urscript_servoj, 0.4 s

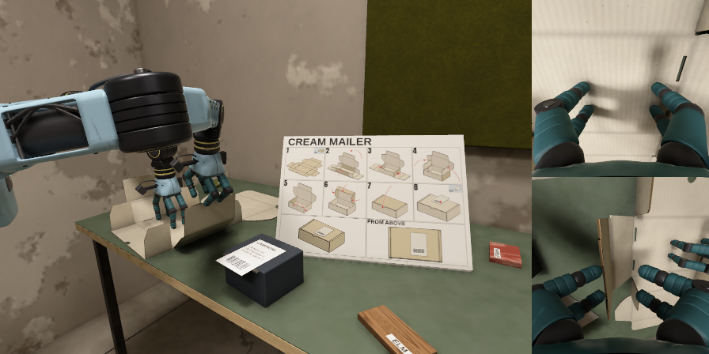R joints 103 52 -103 102 -76 77 138, 478 -183 122, 1 19 -98, -1 98 19, 40, tips 19 -28 113, 19 28 113, -19 28 112, -19 -28 112. L joints 100 15 -118 86 102 -66 -23, 477 35 16, 0 0 -100, -1 100 0, 81, tips 18 49 131, 19 -48 131, -19 -47 131, -19 52 131. Torso joints 612. Base. Camera 90 -826 374, 66 71 -26, 73 -69 -4
servoj([1.8000, 0.9033, -1.7996, 1.7849, -1.3229, 1.3478, 2.4073]) # right
rq_move(163) # right
set_thumb([0.019, -0.028, 0.113]) # right
set_index([0.019, 0.028, 0.113]) # right
set_middle([-0.019, 0.028, 0.112]) # right
set_ring([-0.019, -0.028, 0.112]) # right
servoj([1.7438, 0.2578, -2.0543, 1.5000, 1.7873, -1.1494, -0.4066]) # left
rq_move(70) # left
set_thumb([0.018, 0.049, 0.131]) # left
set_index([0.019, -0.048, 0.131]) # left
set_middle([-0.019, -0.047, 0.131]) # left
set_ring([-0.019, 0.052, 0.131]) # left
set_torso([0.612])
set_base([0.000, 0.000, 0.0000])

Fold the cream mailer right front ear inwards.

servoj([1.9152, 0.9235, -1.8029, 2.0230, -1.3267, 1.4578, 2.6333]) # right
rq_move(164) # right
set_ring([-0.019, -0.028, 0.113]) # right
servoj([1.7191, 0.2479, -2.0702, 1.4858, 1.7718, -1.1284, -0.4069]) # left
rq_move(56) # left
set_thumb([0.019, 0.052, 0.131]) # left
set_index([0.019, -0.051, 0.131]) # left
set_middle([-0.019, -0.051, 0.131]) # left
set_ring([-0.019, 0.051, 0.131]) # left
set_base([0.000, 0.000, -0.0006])
